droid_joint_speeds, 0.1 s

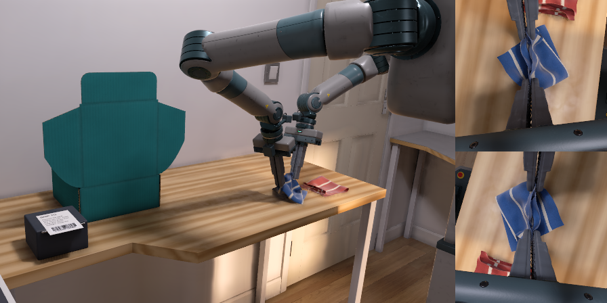R joints 77 29 -114 101 -96 48 -24, 511 -56 62, -11 30 -95, 99 11 -8, 3. L joints 79 28 -119 109 -113 43 14, 494 37 63, 1 -33 -94, -97 -24 8, 3. Torso joints 884. Base. Camera -410 1090 547, 72 -64 -27, -65 -75 6

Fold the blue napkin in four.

[-0.10, -0.22, 0.05, -0.45, 0.41, 0.19, -0.73, 1.00, -0.09, 0.02, 0.00, -0.07, 0.01, -0.01, 0.37, 0.96, 0.004, 0.000, 0.000, 0.00]
